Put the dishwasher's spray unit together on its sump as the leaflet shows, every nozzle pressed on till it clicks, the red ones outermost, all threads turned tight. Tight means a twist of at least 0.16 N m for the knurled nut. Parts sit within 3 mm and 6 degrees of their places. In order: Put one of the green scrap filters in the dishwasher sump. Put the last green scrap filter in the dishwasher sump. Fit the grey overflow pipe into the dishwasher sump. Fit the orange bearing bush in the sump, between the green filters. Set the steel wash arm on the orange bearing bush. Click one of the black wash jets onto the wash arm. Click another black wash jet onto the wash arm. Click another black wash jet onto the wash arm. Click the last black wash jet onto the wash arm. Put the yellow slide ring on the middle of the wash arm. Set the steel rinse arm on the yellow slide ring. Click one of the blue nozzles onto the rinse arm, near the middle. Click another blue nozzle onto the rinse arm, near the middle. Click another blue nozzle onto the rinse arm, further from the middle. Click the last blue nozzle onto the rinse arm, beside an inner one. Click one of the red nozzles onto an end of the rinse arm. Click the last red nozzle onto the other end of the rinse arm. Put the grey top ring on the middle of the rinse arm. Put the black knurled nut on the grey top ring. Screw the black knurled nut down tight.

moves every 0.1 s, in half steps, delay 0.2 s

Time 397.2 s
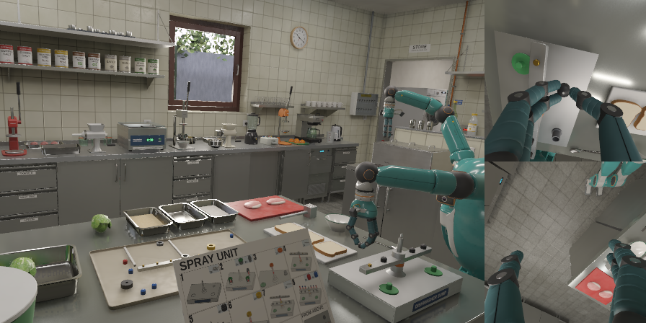C511 R710547771501600500473500404126t500425646i512574647m488574647e773514743 L607617535503600496434505575011t500514645i512485647m488487647e679563538

hold
hold
hold
hold
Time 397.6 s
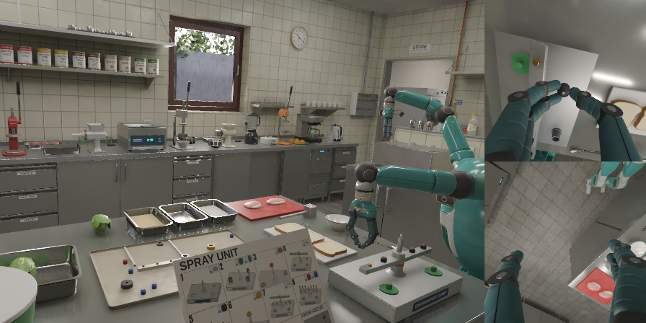C511 R710547772501600500473500404126t500425646i512574647m488574647e773514743 L606617536503600496434505575011t500514645i512485647m488487647e679563538

hold
hold
B501504498
B502512495
B503520492
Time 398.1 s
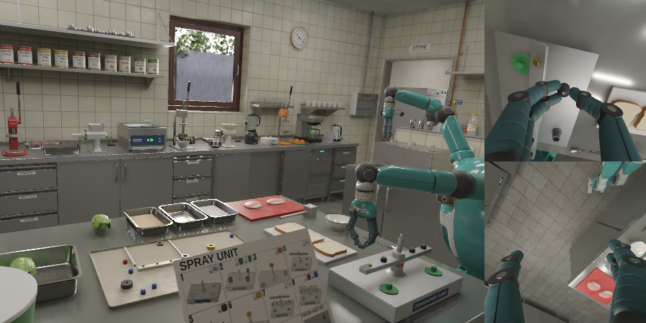C511 R710547772501600500473500404126t500425646i512574647m488574647e773514743 L606617536503600496434505575011t500514645i512485647m488487647e679563538

B504524490
B504523491
B503517494
hold
